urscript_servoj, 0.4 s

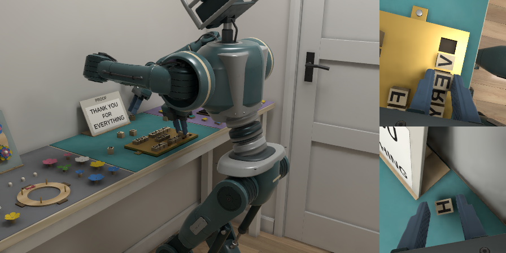R joints 99 32 -126 71 -49 40 138, 612 -162 47, 24 42 -87, 87 -50 0, 36. L joints 94 12 -110 125 -107 54 27, 263 -64 45, 0 -34 -94, -100 0 0, 23. Torso joints 348. Base. Camera -713 1284 609, 54 -78 -31, -82 -57 0
servoj([1.7335, 0.5545, -2.1953, 1.2325, -0.8627, 0.7023, 2.4132]) # right
rq_move(172) # right
servoj([1.6466, 0.2140, -1.9218, 2.1789, -1.8672, 0.9352, 0.4799]) # left
rq_move(202) # left
set_torso([0.348])
set_base([0.000, 0.000, 0.0000])

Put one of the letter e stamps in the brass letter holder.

servoj([1.6205, 0.2107, -1.9437, 2.1669, -1.9043, 0.9261, 0.4841]) # left
rq_move(225) # left
